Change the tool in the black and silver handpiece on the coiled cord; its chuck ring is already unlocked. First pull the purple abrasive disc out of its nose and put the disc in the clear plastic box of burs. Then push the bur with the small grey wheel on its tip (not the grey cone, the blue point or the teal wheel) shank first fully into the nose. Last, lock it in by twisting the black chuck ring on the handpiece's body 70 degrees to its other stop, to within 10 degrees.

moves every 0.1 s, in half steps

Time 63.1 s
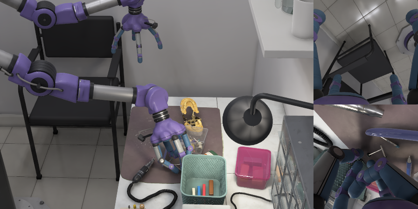C534 R519790572535578449588491547017t500480679i474500613m500517679r478499679 L473763748500600500517500401195t500610679i610500679m500390679r390500679

R500506500
R502504500
R500504500
hold
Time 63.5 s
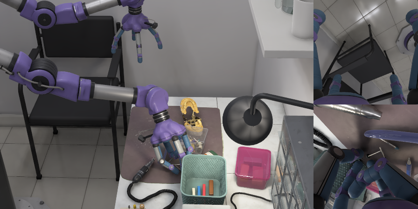C534 R519791572535578448588491546017t500481679i474500613m500517679r478499679 L473763748500600500517500401195t500610679i610500679m500390679r390500679

Rt500500499
hold
Rt500504499m500497500
Rt500502501
Rt500503501
Rt500503501m500497500
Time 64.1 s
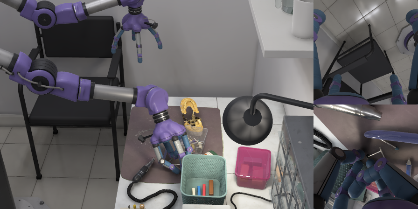C534 R519791572535578448588491547012t500483679i474500613m500515679r478499679 L473763748500600500517500401195t500610679i610500679m500390679r390500679

Rm500497500
Rt500503501
Rt500503501m500497500
Rt500503500m500497500
